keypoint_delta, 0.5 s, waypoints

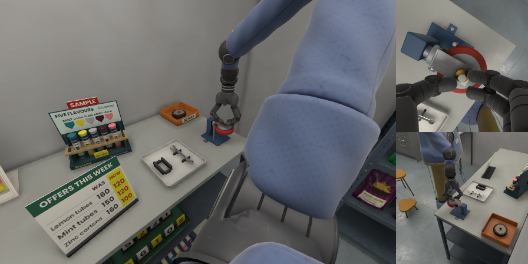R 138 454 747, 1 100 0, 94 -1 -35, 14, tips 0 -19 159, 15 18 160, -15 17 160. Base. Head -62 34. Camera 579, 0 56 83, 100 0 0

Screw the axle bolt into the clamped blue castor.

R507499502512500473487500527t500505500i500495500m500495500 E500500
